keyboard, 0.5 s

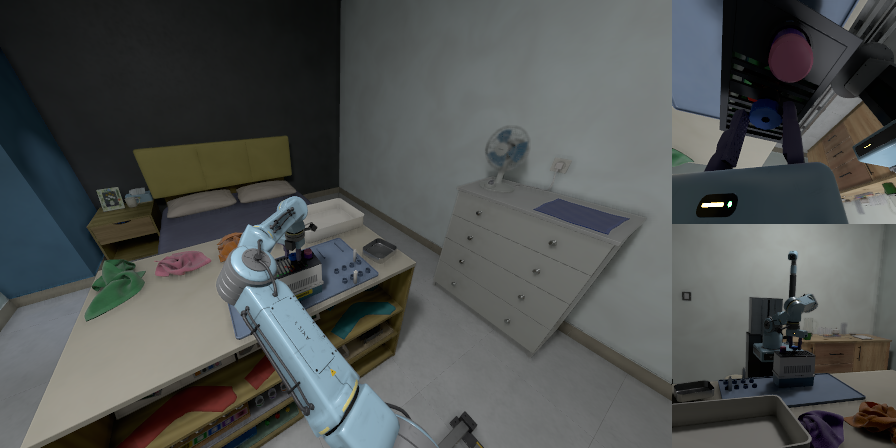R -144 534 674, 0 100 0, 90 0 -43, 41. Base. Camera 729, 0 50 86, 100 0 0

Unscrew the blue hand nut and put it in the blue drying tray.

> a3 w1 x40
